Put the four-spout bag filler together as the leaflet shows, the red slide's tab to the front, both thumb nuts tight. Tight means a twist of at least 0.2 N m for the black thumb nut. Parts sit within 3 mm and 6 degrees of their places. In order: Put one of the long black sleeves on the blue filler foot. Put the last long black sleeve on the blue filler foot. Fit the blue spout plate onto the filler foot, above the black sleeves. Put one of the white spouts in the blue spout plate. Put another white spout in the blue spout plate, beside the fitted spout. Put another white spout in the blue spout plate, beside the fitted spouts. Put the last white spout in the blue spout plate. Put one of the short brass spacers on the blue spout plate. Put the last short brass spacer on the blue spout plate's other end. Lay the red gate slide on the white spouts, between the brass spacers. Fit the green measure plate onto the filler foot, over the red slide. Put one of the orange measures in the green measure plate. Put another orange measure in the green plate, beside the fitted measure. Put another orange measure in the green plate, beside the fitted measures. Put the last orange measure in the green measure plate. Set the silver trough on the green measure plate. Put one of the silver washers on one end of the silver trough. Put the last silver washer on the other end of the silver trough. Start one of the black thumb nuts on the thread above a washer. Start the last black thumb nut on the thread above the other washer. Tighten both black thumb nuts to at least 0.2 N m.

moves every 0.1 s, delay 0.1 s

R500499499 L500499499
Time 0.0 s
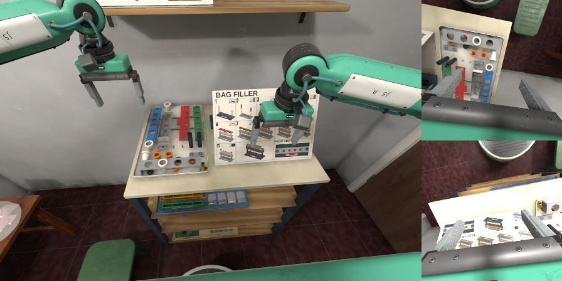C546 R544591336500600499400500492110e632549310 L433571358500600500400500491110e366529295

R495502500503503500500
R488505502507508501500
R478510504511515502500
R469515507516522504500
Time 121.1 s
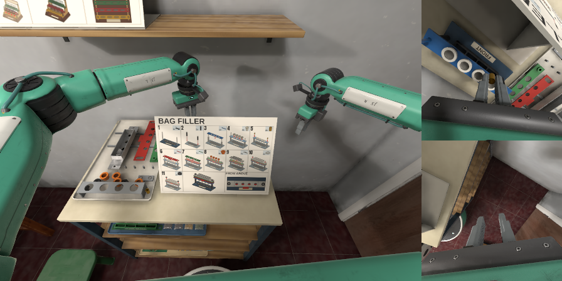C546 R592621380500600500580500560027e641559300 L481610388500600500413500451012e409551326

L555497508
L554497510
L551497515
L546497518
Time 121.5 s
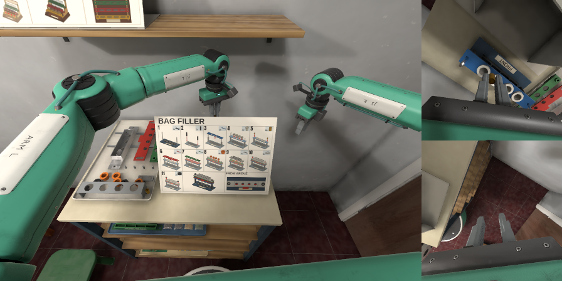C546 R592621380500600500580500560027e641559300 L505609393500600500413500451012e432552330

L533498515
L520500510
hold
L500499500
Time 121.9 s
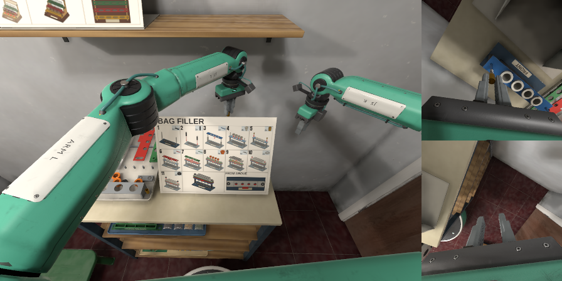C546 R591621380500600500580500560027e640559301 L518609399500600500413500451012e455554328

hold
hold
L499503497500501500500
L499507497
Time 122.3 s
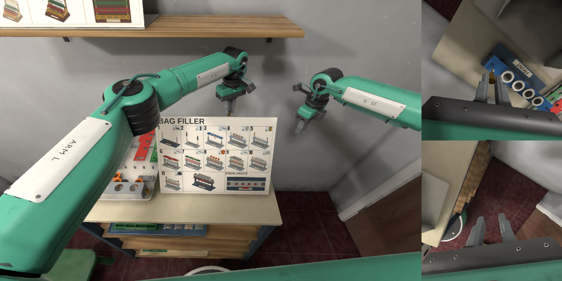C546 R591621380500600500580500560027e641559301 L518609399500600500413500451012e457554328

L498508497
L498507498
L498506498
L498508498
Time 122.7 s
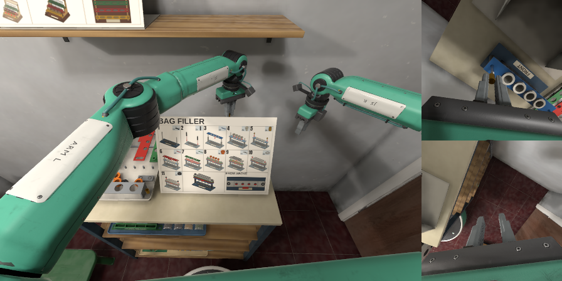C546 R591621380500600500580500560027e641559301 L518612399500600501412501452012e456555328

L498511498
L498513499
L499511499
L499504498
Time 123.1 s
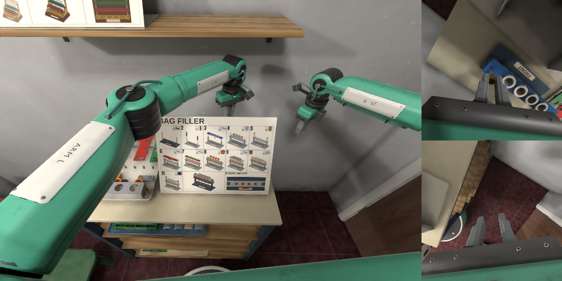C546 R591621380500600500580500560027e641559301 L518616399500600500412500452012e457557328

L499502498
hold
hold
L499500498
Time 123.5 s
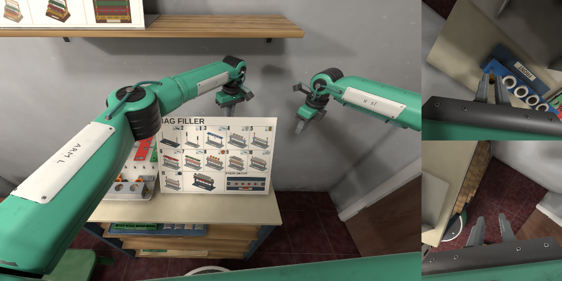C546 R591621380500600500580500560027e641559301 L518616399500600500412500452012e456558328

L500497497
hold
hold
L499498498
L499500498
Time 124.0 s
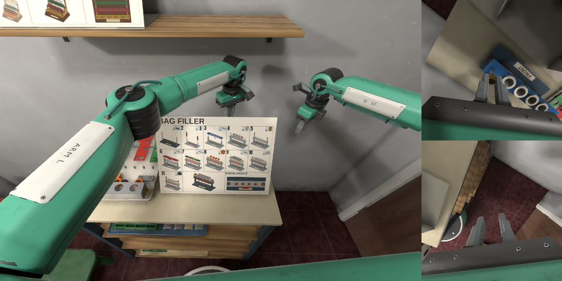C546 R591621380500600500580500560027e641559300 L518616399500600500412500452012e456557328

L499502498
L499503498
hold
hold
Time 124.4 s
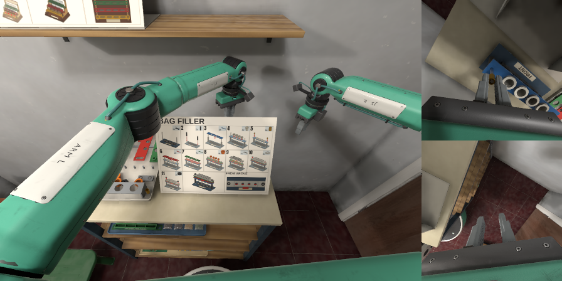C546 R591621380500600500580500560027e641559301 L518617399500600500412500452012e456558328

hold
L500506498
L500513498
L500518498
L500517498500500500500
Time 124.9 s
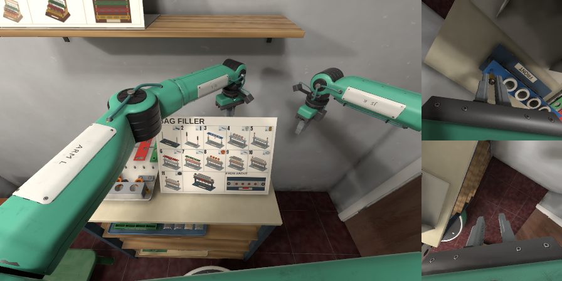C546 R591621380500600500580500560027e641559301 L518620399500600500412500452012e457560328

L500513498
L500507498
L500503498
hold
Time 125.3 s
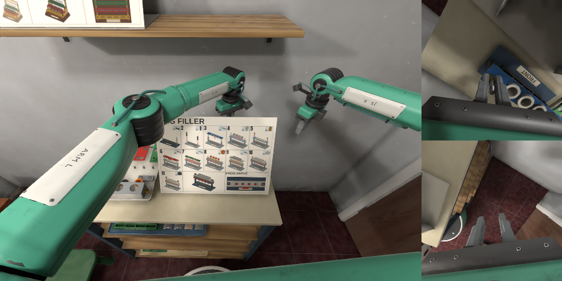C546 R591621380500600500580500560027e641559301 L518626399500600500412500452012e458563327

hold
hold
L500498498500500500510
L500498498500500500509
hold
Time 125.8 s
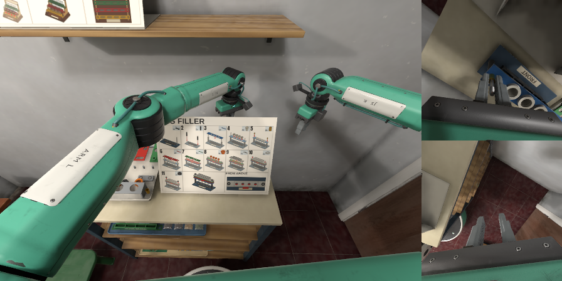C546 R592621380500600500580500560027e641559301 L518626399500600500412500452017e458563327

hold
L497492498500500499503
L498480498
L497469497
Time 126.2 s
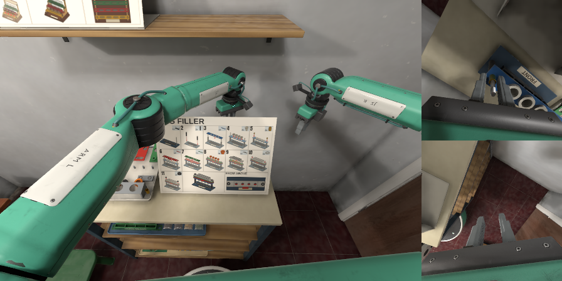C546 R591621380500600500580500560027e640559301 L518625399500600500412500452024e457563327

L496463494
L487468487
L475483477
L461494473e442490505
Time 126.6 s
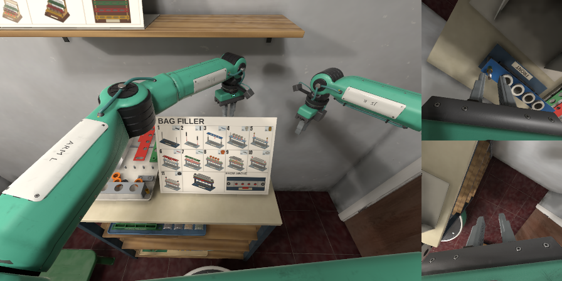C546 R591621380500600500580500560027e640559301 L516612396500600500412500452024e450555329

L450496475
L445495481
L442496487
L441495493499499500500
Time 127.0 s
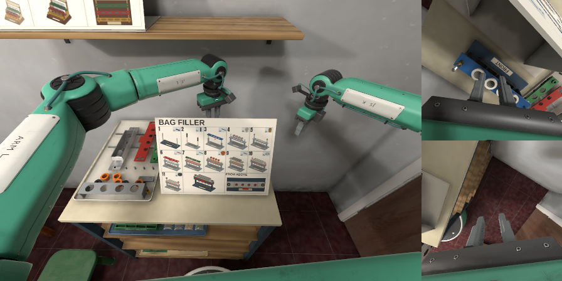C546 R591622380500600500580500560027e641559301 L498611387500600501412501452024e424552329

L441495496499498500500
L441495496499495501500
L441495496500490501500
L443497496500486500500
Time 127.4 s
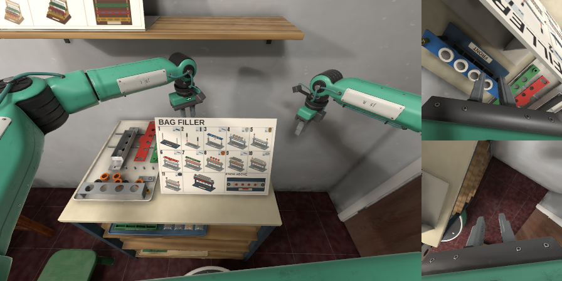C546 R592622380500600500580500560027e641559301 L473609385500600500414500449024e402551324

L447500494500484500500
L450505488499480500500
L451510480499475500500
L455514470500472500500e460502473
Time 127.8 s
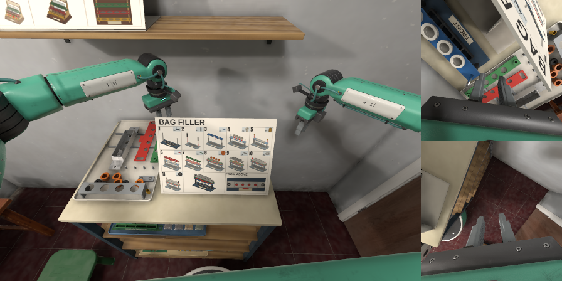C546 R592622380500600500580500560027e641559301 L451609382500600500429500430024e385551316

L462514460500472500500
L473514453500474500500
L485517449499477500500
L496524449499481500500
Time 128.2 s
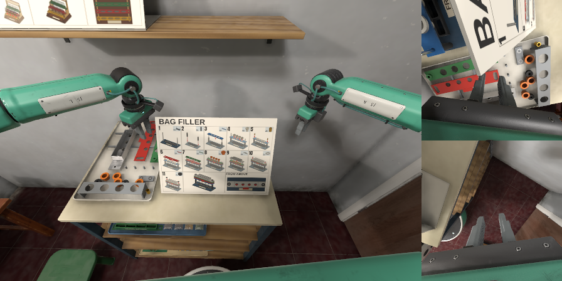C546 R592622380500600500580500560027e641559301 L435615367500600501462501408024e368552302

L503531452499485500500
L507535454500487500500
L508536456500488500500
L507536458500489500500e494514493
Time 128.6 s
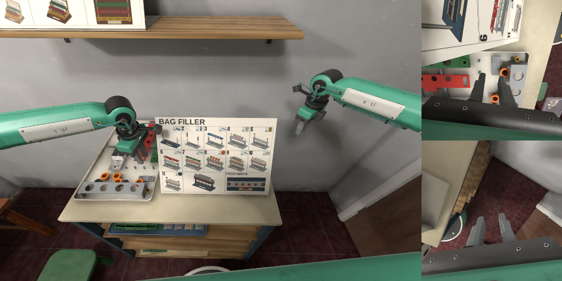C546 R592622380500600500580500560027e641559301 L436628347500600501485501401024e360557294

L506534462499491500500
L505529473499493500500
L503524485
L500517493
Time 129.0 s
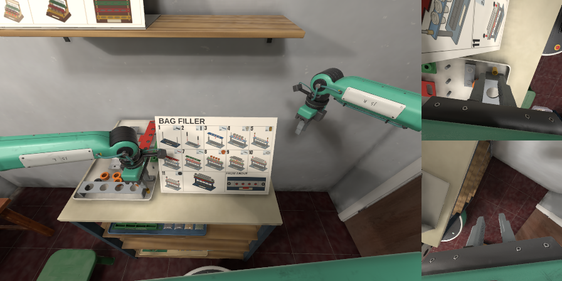C546 R592621380500600500580500560027e641559301 L438642332500600500499500400024e358563292

hold
hold
hold
hold
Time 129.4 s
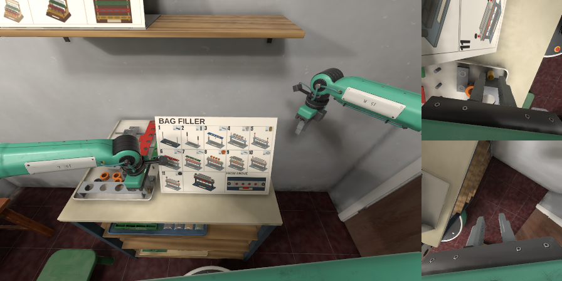C546 R592621380500600500580500560027e641559301 L439646331500600500500500400024e358565292

L500507500
L500514501501500500500
L500516500
L500512499
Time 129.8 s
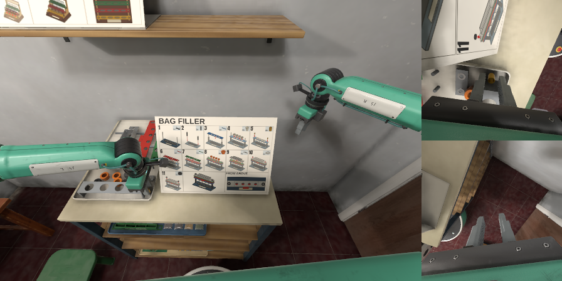C546 R592621380500600500580500560027e641559301 L438650331500600500500500400024e359567292

hold
hold
L499499499
L499500499500500500476
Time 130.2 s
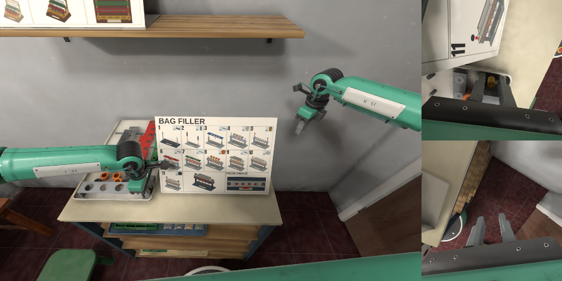C546 R592621380500600500580500560027e641559301 L439653331500600501500501400024e359569293

hold
hold
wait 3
L500495499
L500492500
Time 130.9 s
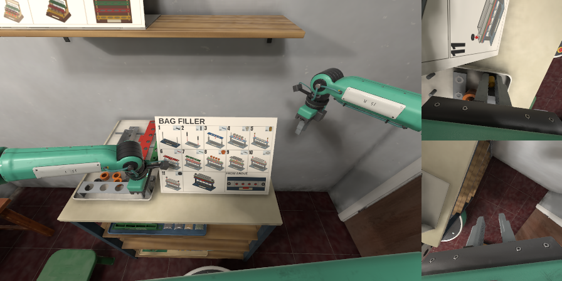C546 R592621380500600500580500560027e641559301 L438653331500600501500501400013e359569293

L500494504
L500497509
L500499512
L500499513
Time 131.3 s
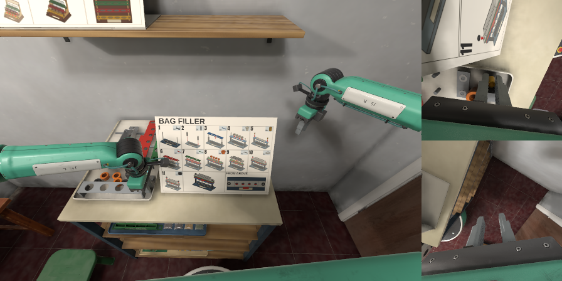C546 R592621380500600500580500560027e641559301 L439651333500600500500500400013e359568293

L499500512
L499499510e504497505
L500499506
L500497502
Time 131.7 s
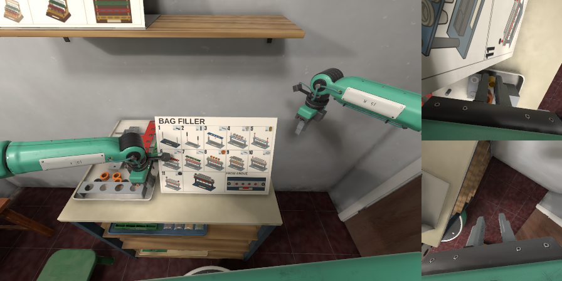C546 R592621380500600500580500560027e641559301 L438651338500600500500500400013e361568295

L500488500
L500474502500499500500
L501459507500497499500
L502450512500495500500
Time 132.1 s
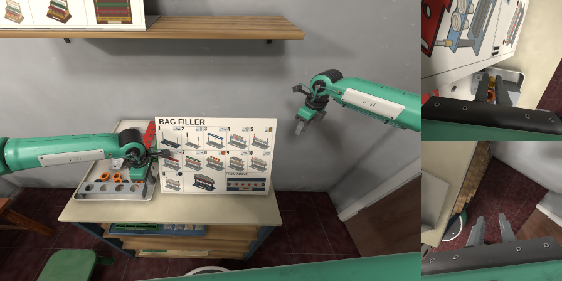C546 R592622380500600500580500560027e641559301 L439646339500600501500501400013e361565295

L503447519500493500500e505476508
L504448525500491500500e510475511
L504451530500490500500
L504456535500488500500
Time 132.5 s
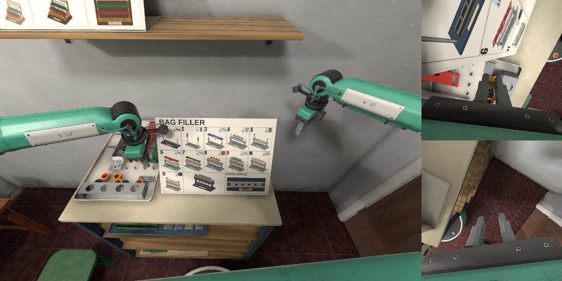C546 R592622380500600500580500560027e641560301 L440626347501600501510501401013e362557297

L504463540500486500500
L503470545500485500500
L504482550501483501500
L507494553501482501500
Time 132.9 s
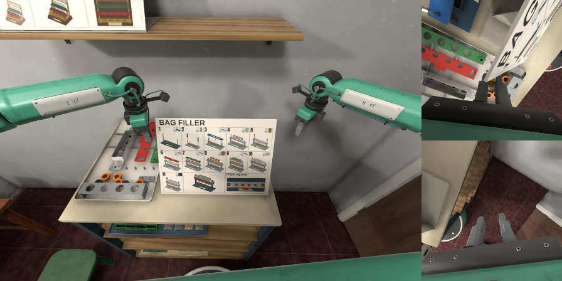C546 R592623380500600500580500560027e641560301 L442610364501600500529500404013e370550304

L513502554501481500500e541501529
L519505552501481500500
L525507547501482500500
L527508541501484500500
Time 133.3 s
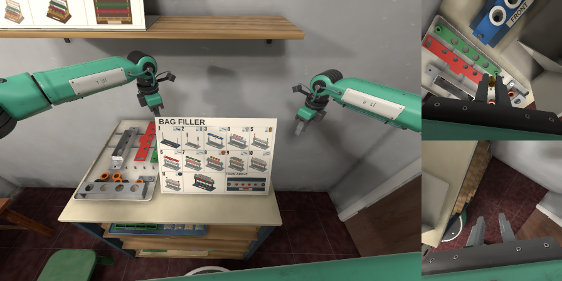C546 R592622380500600500580500560027e641559301 L447608387500600499554499416013e386549316

L521508530502488501500
L513506518502492501500
L504504507
L500502501
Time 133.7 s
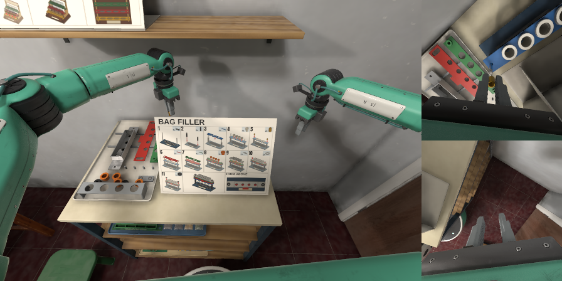C546 R592622380500600500580500560027e641559300 L456611400500600500569500427013e402552324

hold
hold
L499503499
L499507499
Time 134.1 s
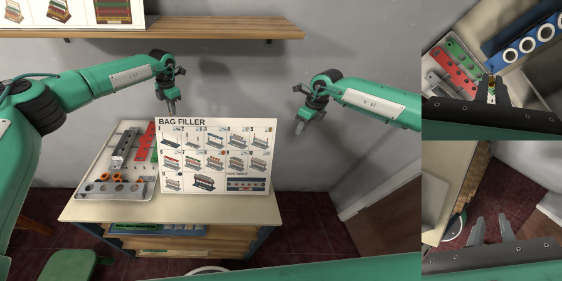C546 R592622380500600500580500560027e641559300 L456611401500600501569501428013e403552324

L499508498
L499507498
L499506499
L499506499
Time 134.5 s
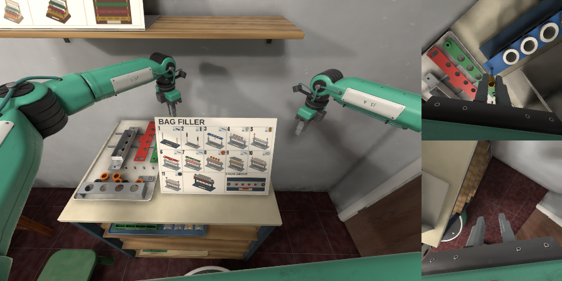C546 R592622380500600500580500560027e641559300 L456615401500600501569501428013e403554324

L499506499
L499506498
L499506498
L499505498
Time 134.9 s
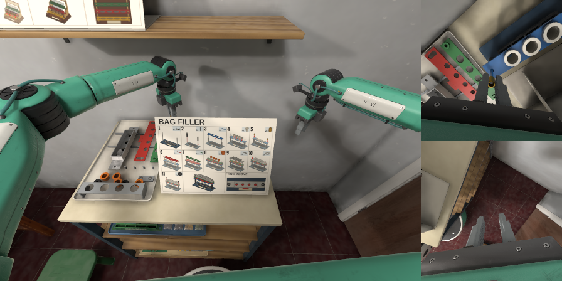C546 R592622380500600500580500560027e641559300 L456618401500600501569501428013e403555324

hold
L499500499
hold
hold
L499506499
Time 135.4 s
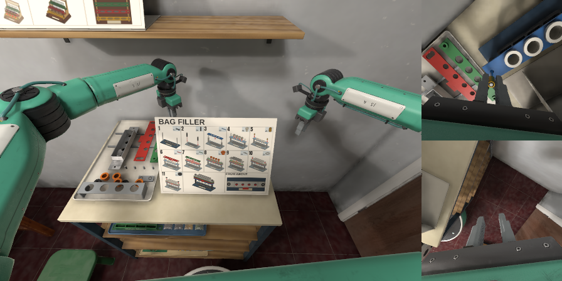C546 R592622380500600500580500560027e641559300 L456620401500600501569501428013e403556324

L499513499
L499517498
L499516498
L499513498
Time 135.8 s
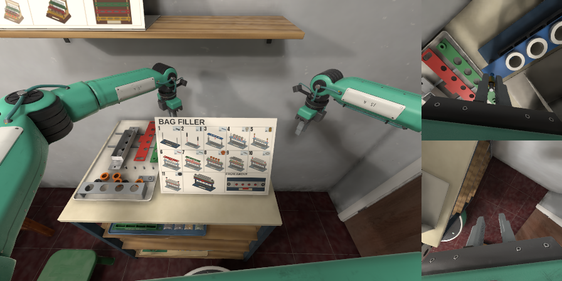C546 R592622380500600500580500560027e641559300 L456624401500600501569501428013e404559324

L500508499
hold
hold
hold
